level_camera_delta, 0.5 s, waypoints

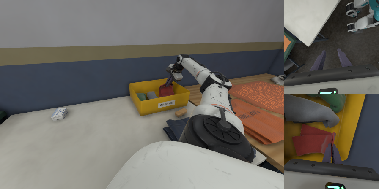R 206 344 801, -18 86 49, -29 -52 80, 7. L -398 241 -258, -10 98 15, 91 15 -40, 51. Base. Head -66 29. Camera 462, 0 48 88, 100 0 0

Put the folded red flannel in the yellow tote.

R485543541516500506499 L500500500 B500500500
